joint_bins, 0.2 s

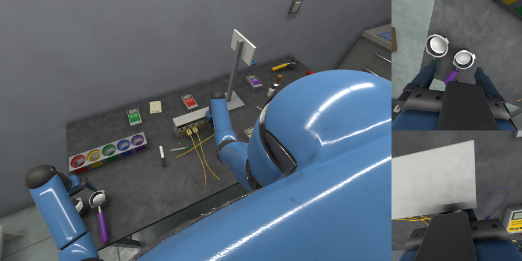R joints 35 26 64 0 -90 -21, 499 -508 60, 0 0 -100, -24 -97 0, 24. L joints -2 16 94 0 -110 2, 526 203 142, 0 0 -100, 0 -100 0, 94. Torso joints 804. Base. Camera 86 -45 880, 45 -36 -82, -62 -78 0

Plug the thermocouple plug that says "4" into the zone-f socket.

127 134 118 128 132 128 0 128 129 127 128 128 128 255 128 128 128 128
